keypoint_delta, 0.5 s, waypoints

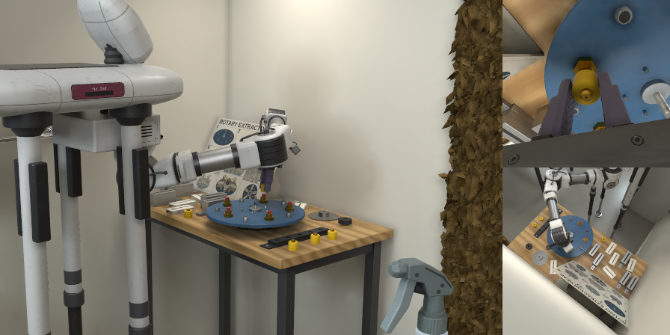R 52 497 2155, -13 99 -5, 37 0 -93, 26. Base. Camera 595, 0 20 98, 100 -1 0

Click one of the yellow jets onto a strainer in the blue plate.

R497519500511500476491500524 B500500500
